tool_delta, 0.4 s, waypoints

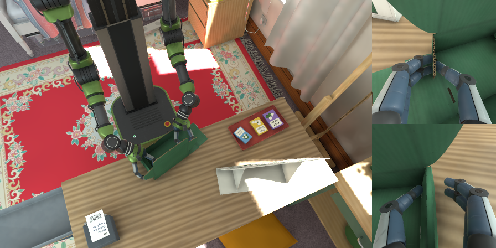R -159 1296 342, 50 57 -65, -79 0 -61, 40, tips 0 -30 145, 12 28 147, -12 27 147. L 15 1308 489, 20 63 -75, -97 1 -24, 0, tips 0 6 142, 12 -9 145, -12 -7 144. Base. Camera 2198, 1 91 42, 100 -1 0

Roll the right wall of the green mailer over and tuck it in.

R507500507500500500499t500502500i500500500m500500500 L491502504499498500500t500483491i500516492m500514494 B500500500
